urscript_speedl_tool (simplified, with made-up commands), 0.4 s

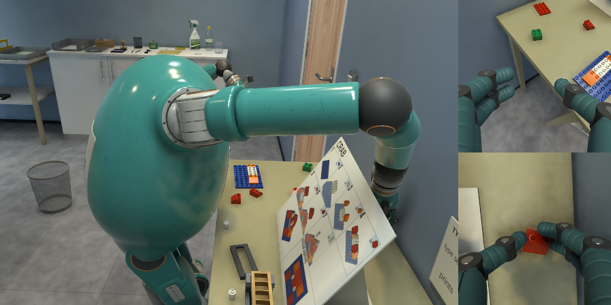R 413 590 804, 10 95 28, 99 -8 -7, 18, tips 0 -17 144, 12 11 144, -12 25 147. L 124 453 1340, 60 64 -48, -63 1 -78, 45, tips 0 31 146, 12 -31 146, -12 -30 147. Base. Camera 1422, 1 43 90, 100 -2 0

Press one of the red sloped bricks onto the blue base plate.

right: speedl(in_tool([0.073, -0.034, -0.049, 0.15, -0.01, -0.50]), a=5)
right: rq_move(251)
right: set_thumb([0.000, -0.007, 0.002])
right: set_index([0.000, 0.005, 0.000])
right: set_middle([0.000, 0.007, 0.003])
left: speedl(in_tool([0.000, 0.000, 0.000, 0.00, 0.00, 0.00]), a=5)
left: rq_move(164)
left: set_thumb([0.000, 0.000, 0.000])
left: set_index([0.000, 0.000, 0.000])
left: set_middle([0.000, 0.000, 0.000])
set_base([0.000, 0.000, 0.000])
